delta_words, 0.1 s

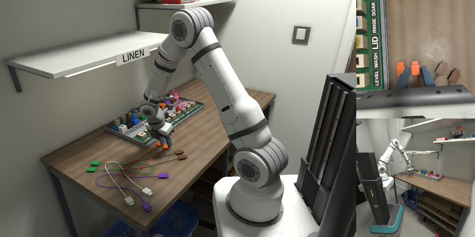R -76 621 946, 21 94 28, 81 -1 -58, 31. Base. Camera 651, -2 47 88, 100 4 0

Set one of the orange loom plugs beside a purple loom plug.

R down 12 near 1 tipaway 0 B500500500
